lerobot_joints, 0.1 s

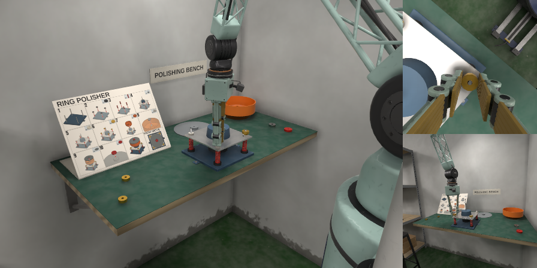R joints 16 45 113 0 22 132, 711 -200 125, 0 0 -100, -52 85 0, 28. Torso joints 227. Base. Camera -85 608 625, 68 -62 -39, -67 -74 1
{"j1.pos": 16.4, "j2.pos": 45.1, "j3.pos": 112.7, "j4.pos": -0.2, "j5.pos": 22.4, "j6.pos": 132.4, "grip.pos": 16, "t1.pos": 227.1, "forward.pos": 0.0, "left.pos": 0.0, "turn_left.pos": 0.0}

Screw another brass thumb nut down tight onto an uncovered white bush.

{"j1.pos": 16.4, "j2.pos": 45.2, "j3.pos": 112.7, "j4.pos": 0.1, "j5.pos": 22.3, "j6.pos": 151.6, "grip.pos": 22, "t1.pos": 227.0, "forward.pos": -0.1, "left.pos": 0.0, "turn_left.pos": 0.0}
